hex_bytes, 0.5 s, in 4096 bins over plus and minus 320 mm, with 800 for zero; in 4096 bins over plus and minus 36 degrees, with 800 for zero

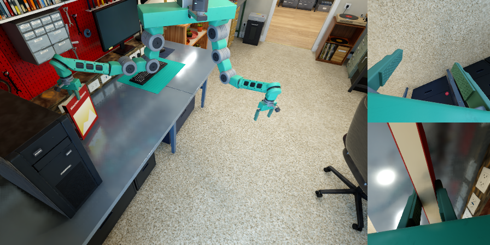R -646 779 966, 0 100 0, -99 0 14, 25. L 583 972 1035, 0 100 0, -94 0 -33, 104. Base. Camera 1060, 1 71 71, 100 -2 0

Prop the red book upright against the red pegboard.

800800800800800800FFF80080080080080080000063F56E946
